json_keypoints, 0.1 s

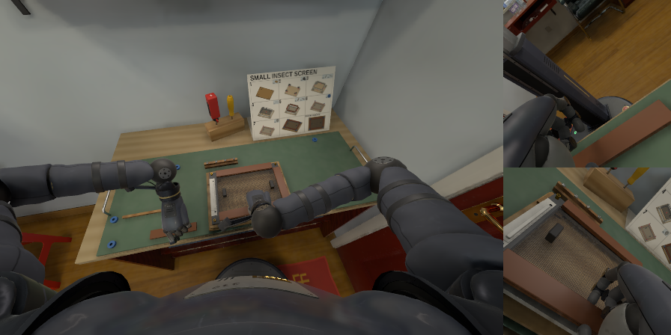R 344 -7 871, 0 -3 -100, 98 18 0, 15, tips 16 26 107, 17 66 108, 6 45 63, -10 43 56, -22 42 51. L 287 250 858, 0 0 -100, 98 19 0, 24, tips 16 -19 106, 17 -74 108, 6 -43 74, -10 -40 66, -22 -39 60. Base. Head 0 55. Camera 122 0 1456, 57 0 -82, 0 -100 0
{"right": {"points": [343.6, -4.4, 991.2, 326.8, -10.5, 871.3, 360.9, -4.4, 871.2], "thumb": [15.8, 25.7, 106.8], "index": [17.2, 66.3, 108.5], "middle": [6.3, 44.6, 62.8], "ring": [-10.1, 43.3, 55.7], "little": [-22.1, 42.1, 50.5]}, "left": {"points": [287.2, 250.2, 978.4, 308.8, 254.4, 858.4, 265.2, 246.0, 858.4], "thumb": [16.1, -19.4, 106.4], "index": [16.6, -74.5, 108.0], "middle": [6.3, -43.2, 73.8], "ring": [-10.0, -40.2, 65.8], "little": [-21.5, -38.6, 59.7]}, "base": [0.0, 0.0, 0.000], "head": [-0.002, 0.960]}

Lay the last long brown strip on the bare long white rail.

{"right": {"points": [343.8, -4.3, 988.1, 333.9, -9.2, 868.2, 354.0, -5.6, 868.1], "thumb": [16.0, 30.5, 104.6], "index": [18.3, 58.6, 105.6], "middle": [6.3, 44.6, 63.5], "ring": [-10.2, 43.6, 55.6], "little": [-21.8, 42.1, 50.5]}, "left": {"points": [287.3, 250.2, 978.3, 308.7, 254.3, 858.3, 265.1, 246.0, 858.4], "thumb": [16.6, -19.1, 106.7], "middle": [6.4, -43.2, 73.9], "ring": [-10.0, -40.3, 65.9], "little": [-21.3, -38.6, 59.7]}}
